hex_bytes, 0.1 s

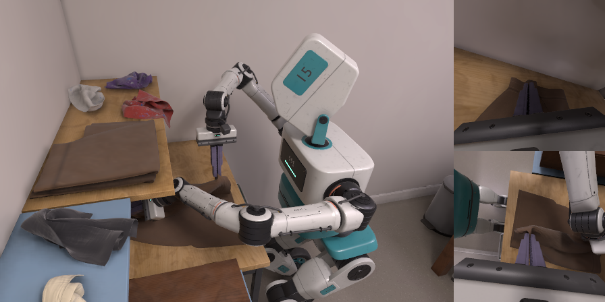R -19 629 812, 3 99 -13, -97 0 -24, 4. L -351 758 731, -85 52 6, -26 -52 81, 2. Base. Camera 1575, 1 55 83, 100 -3 0

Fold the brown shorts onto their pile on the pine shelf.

8697F085E80881F801FFF7FF7B281782F7DC776FD8800800800
